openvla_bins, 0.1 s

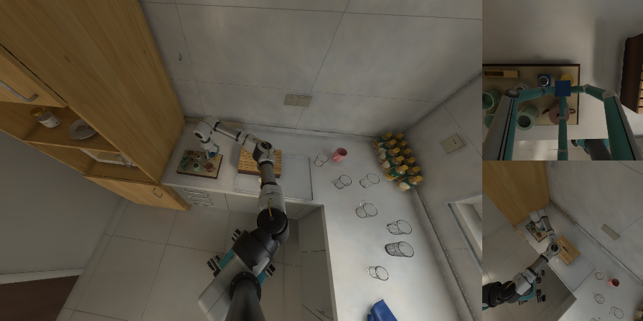R -208 -37 1152, 3 44 90, 78 56 -30, 22, tips 0 -23 198, 20 12 199, -5 3 194. Base. Head -46 59. Camera 1077, 0 -51 -86

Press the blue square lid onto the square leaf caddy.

123 128 134 128 128 128 10 128 128 128 128 128 128 128 128 128 128 128 128 128 128
